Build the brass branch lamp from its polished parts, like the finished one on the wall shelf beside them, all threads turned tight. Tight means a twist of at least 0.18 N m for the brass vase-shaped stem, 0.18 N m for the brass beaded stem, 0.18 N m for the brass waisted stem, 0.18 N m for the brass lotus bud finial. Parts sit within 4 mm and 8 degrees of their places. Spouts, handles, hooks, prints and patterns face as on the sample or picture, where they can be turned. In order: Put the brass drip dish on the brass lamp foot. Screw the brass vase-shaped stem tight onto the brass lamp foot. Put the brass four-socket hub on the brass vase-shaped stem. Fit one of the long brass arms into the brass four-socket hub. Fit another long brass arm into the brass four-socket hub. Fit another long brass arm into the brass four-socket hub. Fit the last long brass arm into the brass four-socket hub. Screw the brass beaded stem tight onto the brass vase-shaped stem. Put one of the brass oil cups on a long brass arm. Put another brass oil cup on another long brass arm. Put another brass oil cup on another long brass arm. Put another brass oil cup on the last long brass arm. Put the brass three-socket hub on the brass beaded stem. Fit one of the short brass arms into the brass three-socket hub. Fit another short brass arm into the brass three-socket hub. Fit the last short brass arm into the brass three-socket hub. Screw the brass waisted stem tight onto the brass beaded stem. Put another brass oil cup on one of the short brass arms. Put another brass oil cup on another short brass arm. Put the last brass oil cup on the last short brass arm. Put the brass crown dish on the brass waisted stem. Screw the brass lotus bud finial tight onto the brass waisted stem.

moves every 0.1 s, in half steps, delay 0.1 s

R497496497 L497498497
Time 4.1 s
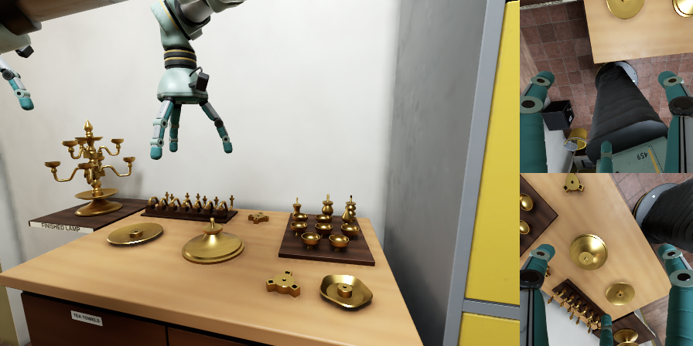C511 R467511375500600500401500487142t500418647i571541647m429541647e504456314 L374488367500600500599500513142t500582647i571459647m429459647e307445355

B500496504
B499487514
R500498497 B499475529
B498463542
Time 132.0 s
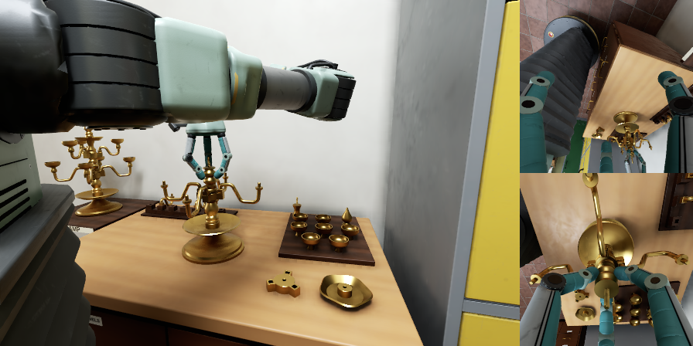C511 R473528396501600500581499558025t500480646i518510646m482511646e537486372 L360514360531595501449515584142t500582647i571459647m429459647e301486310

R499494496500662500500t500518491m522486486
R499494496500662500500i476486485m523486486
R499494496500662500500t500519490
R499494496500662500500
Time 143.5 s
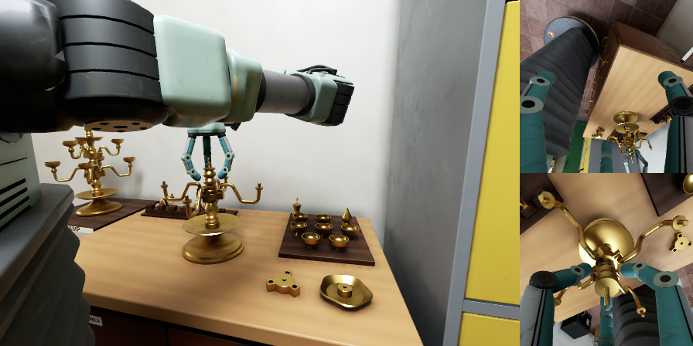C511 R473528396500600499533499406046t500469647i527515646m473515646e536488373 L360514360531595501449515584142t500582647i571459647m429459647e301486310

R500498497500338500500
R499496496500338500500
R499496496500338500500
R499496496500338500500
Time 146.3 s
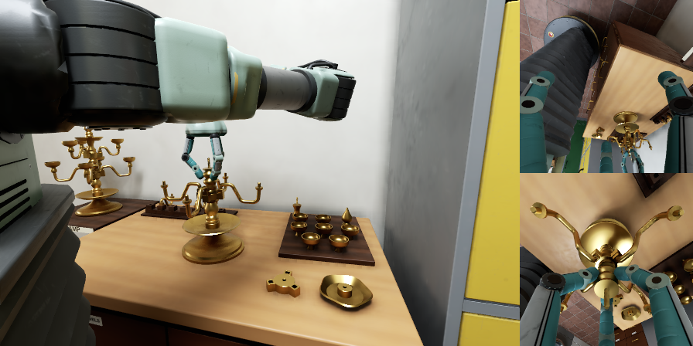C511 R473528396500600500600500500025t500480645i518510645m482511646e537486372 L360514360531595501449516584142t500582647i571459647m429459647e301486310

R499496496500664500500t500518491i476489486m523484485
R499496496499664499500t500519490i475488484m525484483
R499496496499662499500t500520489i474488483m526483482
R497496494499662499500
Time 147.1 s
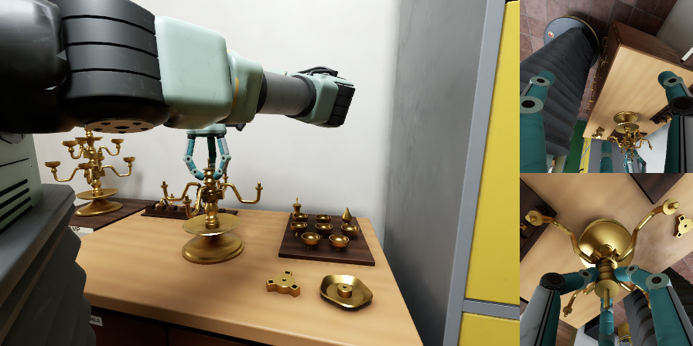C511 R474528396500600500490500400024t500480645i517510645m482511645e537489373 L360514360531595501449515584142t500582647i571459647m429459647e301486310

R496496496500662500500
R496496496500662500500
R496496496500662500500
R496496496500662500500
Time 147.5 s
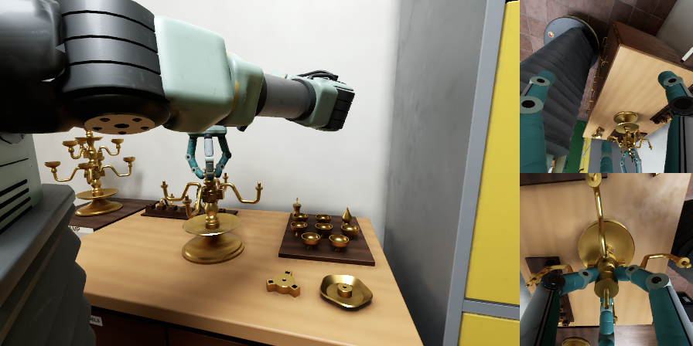C511 R474528396500600500420499440024t500480645i517510645m482511645e536491373 L360514360531595501449515584142t500582647i571459647m429459647e301486310

R497496497500662500500
R497496497500658500500e494510505
R497496497500648500500i474489484
R497496497500622500500
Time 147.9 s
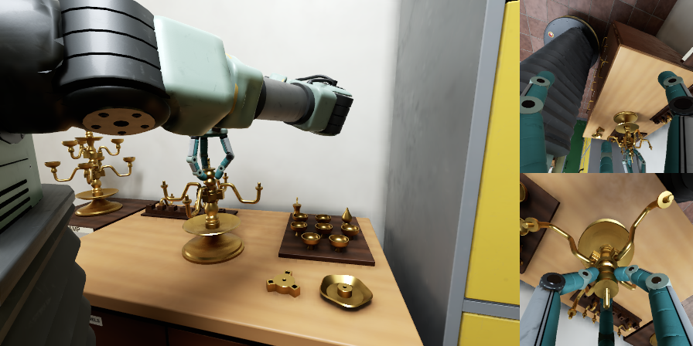C511 R473528396500600500402500518024t500480645i517510645m482510645e536493373 L360514360531595501449515584142t500582647i571459647m429459647e301486310

R497496497500592500500
R497496497500556500500
hold
hold
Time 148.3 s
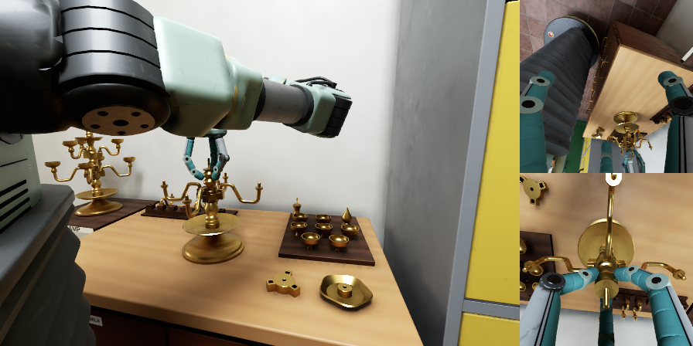C511 R473528396500600500421500561024t500480645i517510645m482510645e536494374 L360514360531595501449515584142t500582647i571459647m429459647e301486310

hold
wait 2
Rt500511495i486494493m514491492
R499496499500496500500t500501500i499500500m501500500
R499496499500484500500t500499500i501501500m499501500
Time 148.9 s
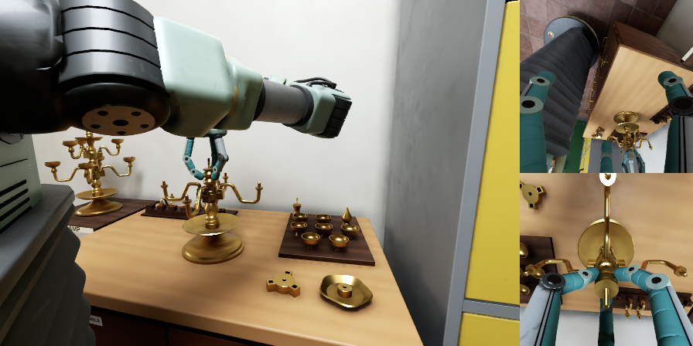C511 R473528396500600500423500564025t500480645i517510645m482510646e535494374 L360514360531595501449515584142t500582647i571459647m429459647e301486310

R499496499500464500500t500498500i502501500m498501500
R499496499500430500500t500497500i503502500m498502500
R500496497500398500500t500493500i506504500m494504500
R500498497500370500500t500492500i507504501
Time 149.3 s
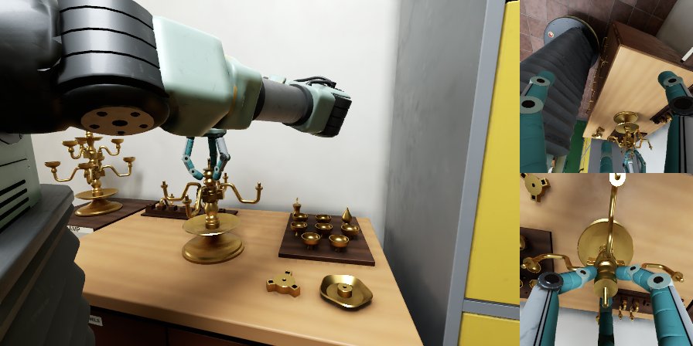C511 R473528396500600500415500552031t500476646i519512645m479512646e535493374 L360514360531595501449515584142t500582647i571459647m429459647e301486310

R499498496501354501500
R499498496501346501500
R499496496501340501500i502501500
R500496494500338500500m499501500
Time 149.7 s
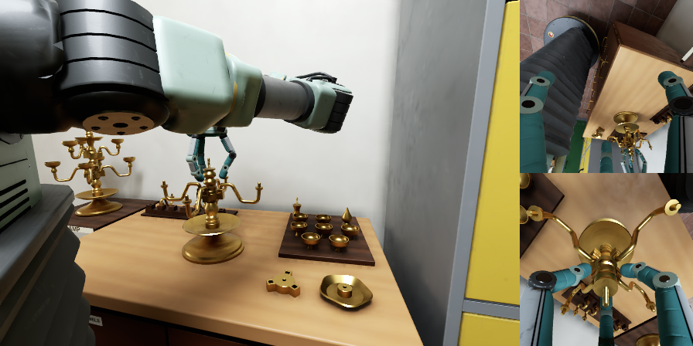C511 R473528396499600500401499486045t500469646i526515646m474515646e536491373 L360514360531595501449516584142t500582647i571459647m429459647e301486310

R500496497500338500500i501500500
R500498497500338500500
R500498497500338500500
R499498496500338500500
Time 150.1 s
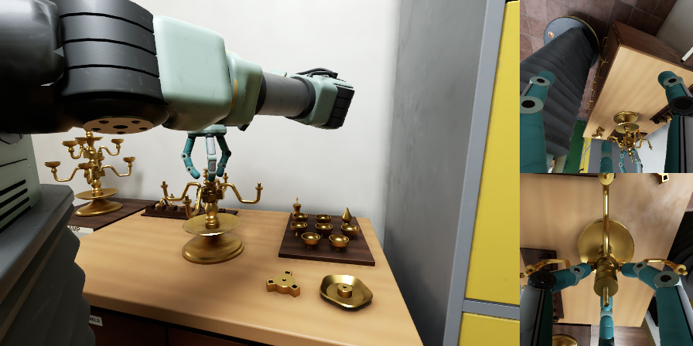C511 R473528396500600499444499417047t500468646i527516646m473516646e537490373 L360514360531595501449515584142t500582647i571459647m429459647e301486310

R499496496500338500500
R499496496500338500500
R499496496500338500500
R500498497501338501500
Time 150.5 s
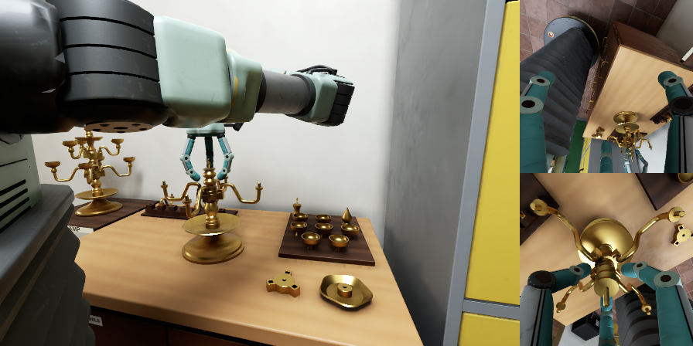C511 R473528396500600499523499403047t500468646i527516646m473516646e537488373 L360514360531595501449515584142t500582647i571459647m429459647e301486310

R499498499501338501500
R500498497500338500500
R500496497500338500500
R499496496500338500500
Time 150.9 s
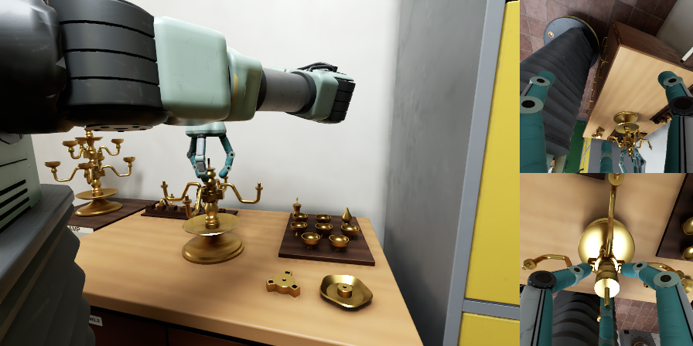C511 R473528396501600500587499451047t500468646i527516646m473516646e537487373 L360514360531595501449515584142t500582647i571459647m429459647e301486310

R499496496499338501500
R499496496499338501500
R500496497500338500500t500503500i498499500m502499500
R500498497500338500500t500504499i494496498m506496498
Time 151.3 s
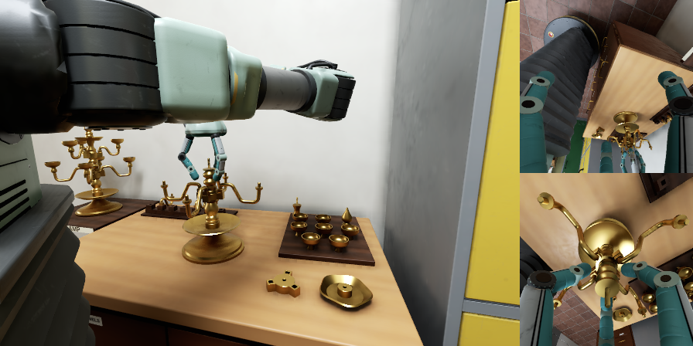C511 R473528396501600500595499532047t500468646i527516646m473516646e537486372 L360514360531595501449515584142t500582647i571459647m429459647e301486310

R499498499501338501500t500502500i498499500m502499500
R500498497500344500500t500506499i492496498m507496498
R500496497500352500500t500501501i500500501m500500501
R499496496500378500500t500508501i493496501m507496501
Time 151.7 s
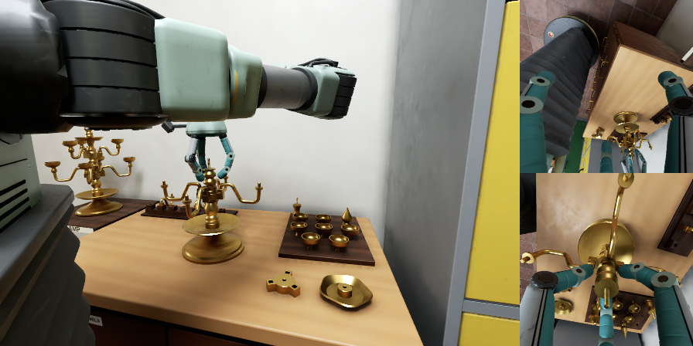C511 R473528396500600500541499591038t500472646i523513645m477514645e537485372 L360514360531595501449515584142t500582647i571459647m429459647e301486310

R499496496500408500500t500503499i497498499m503498499
R497498497500444500500t500512495i485491493m515491493
R499498496500474500500t500501500i500499500m501500500
R499496496500504500500t500508498i490493496m511495496
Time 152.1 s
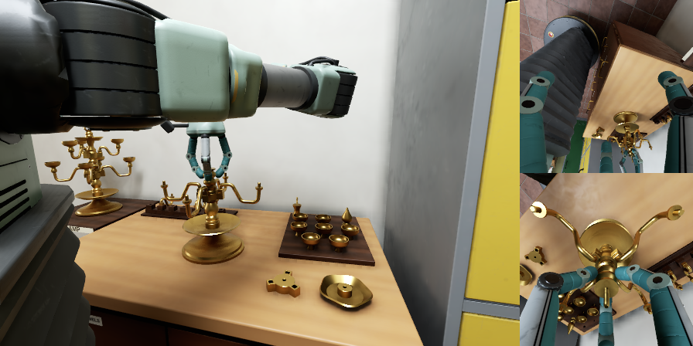C511 R473528396500600501487500599027t500479645i518511645m481510645e538485372 L360514360531595501449515584142t500582647i571459647m429459647e301486310

R499496496500530500500t500516493i480488489m521490489
R500498497500566500500t500522489i473484482m528486482
R499498499500598500500
R497496497500626500500
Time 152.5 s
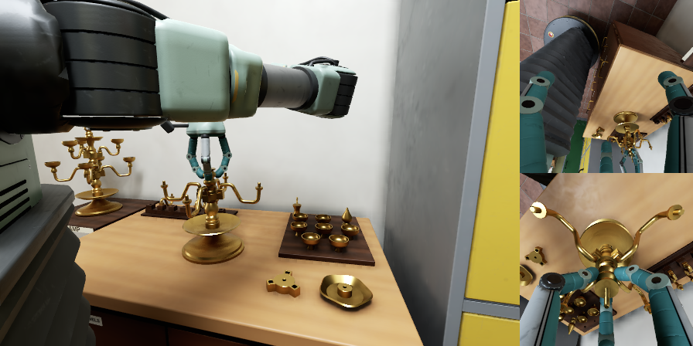C511 R473528396500600500495500600025t500480645i518510645m482510645e538485372 L360514360531595501449515584142t500582647i571459647m429459647e301486310

R497496497500642500500m526485484
R497496497501652499500e496500504
R499496499501656499500
R500496497501658499500
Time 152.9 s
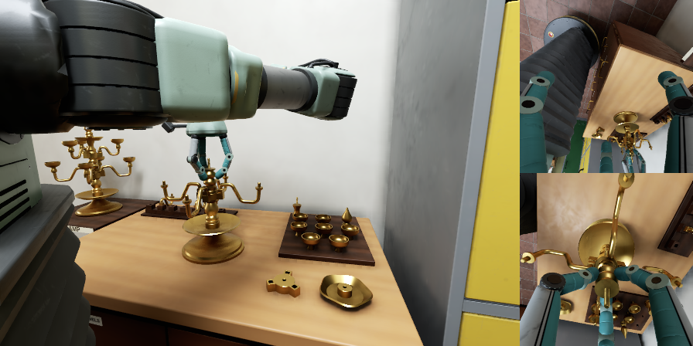C511 R473528396500600500558500582024t500481645i517510645m482510645e537486372 L360514360531595501449515584142t500582647i571459647m429459647e301486310

R500496497500658500500
R500496497500658500500
R499496496500658500500
R499496496500658500500
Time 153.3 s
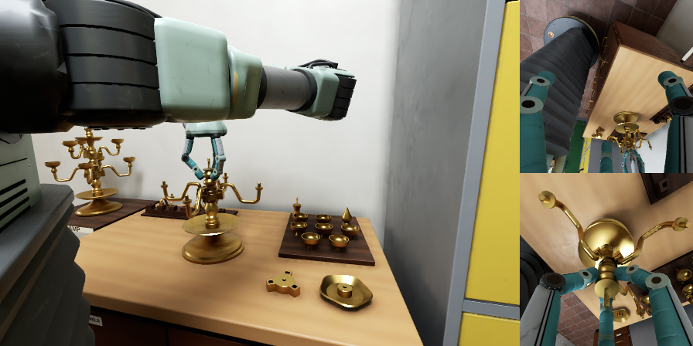C511 R473528396500600500599500515024t500480645i518510645m482510645e537486372 L360514360531595501449515584142t500582647i571459647m429459647e301486310

R499496496501658499500
R499496496499656499500t500520490m526486483
R499496496499656499500
R499498496500656500500
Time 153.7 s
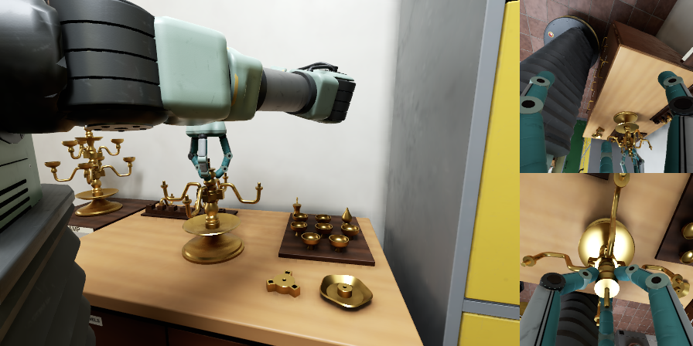C511 R473528396500600500579500439024t500480645i518510645m482510645e537487373 L360514360531595501449516584142t500582647i571459647m429459647e301486310

R499498496501656499500
R499496496501652499500t500518491i475487485m524487486
R499496496499644499500t500520489i473486482m526486483
R499496496500618500500i472486482
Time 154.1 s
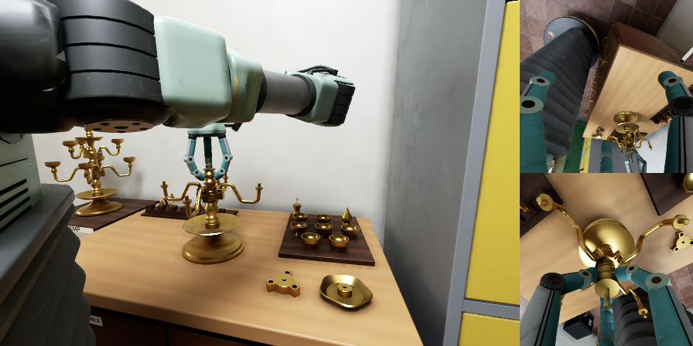C511 R473528396500600500511500401024t500480645i518510645m483511645e537489373 L360514360531595501449515584142t500582647i571459647m429459647e301486310

R499496496500590500500i471487482
R499496496500556500500t500520490i471489483m524483484
hold
Ri470489482
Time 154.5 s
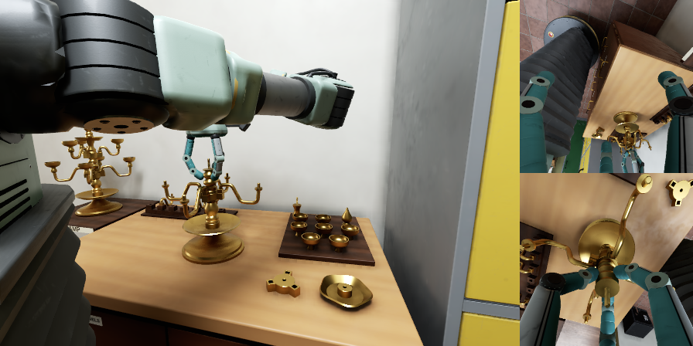C511 R473528396500600500459500409024t500480645i519508645m484512645e537490373 L360514360531595501449516584142t500582647i571459647m429459647e301486310

hold
hold
Ri470490482m523483484
R497496494500502500500
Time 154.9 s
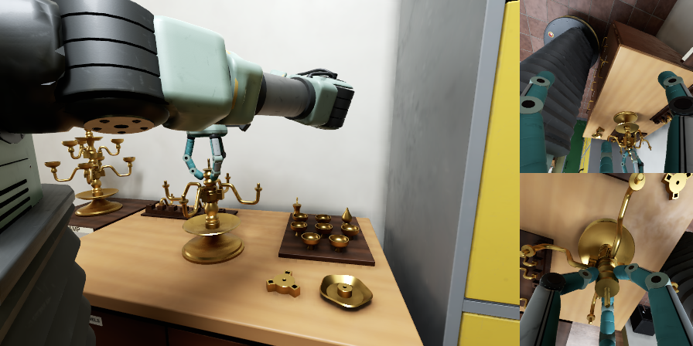C511 R473528396500600499454499411024t500480645i519509645m484512645e536490373 L360514360531595501449515584142t500582647i571459647m429459647e301486310

R497496494500512500500
R497496494500522500500
R499496496500530500500
R499496496500532500500i469490482m523482484
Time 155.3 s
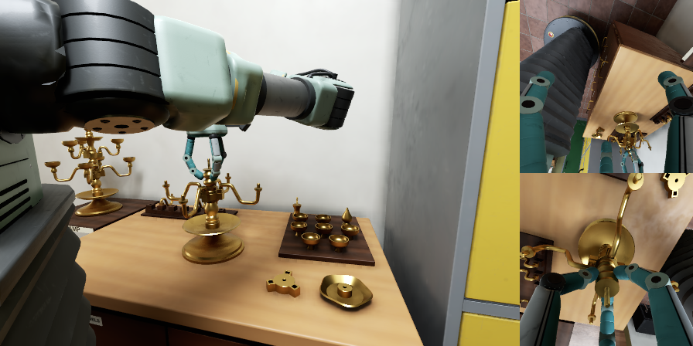C511 R473528396500600499450499413024t500480645i519509645m484511645e536490373 L360514360531595501449516584142t500582647i571459647m429459647e301486310

R497496494500526500500
hold
hold
Rt501520489i469491481m523482483
